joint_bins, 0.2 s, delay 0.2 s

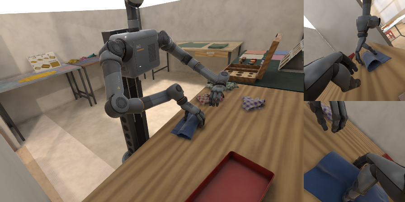R joints 32 39 -80 115 -1 -75 87, 442 -12 818, 2 1 -100, 99 10 2, 88, tips 17 -6 124, 28 99 125, 6 99 125, -17 99 121. L joints 17 50 -37 76 -50 63 76, 493 158 863, 5 -50 -86, -9 86 -50, 23, tips 17 -27 123, 25 -66 125, 6 -66 124, -14 -66 121. Torso joints 705. Base. Camera 749 -716 1379, -58 66 -47, 78 61 -11

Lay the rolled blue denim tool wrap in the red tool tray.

128 128 128 128 128 128 128 209 128 134 128 127 123 128 128 122 128 129 121 128 128 128 128 128 128 128 128 61 128 128 128 128 128 128 128 128 128 128 128 128 128 128 128 128
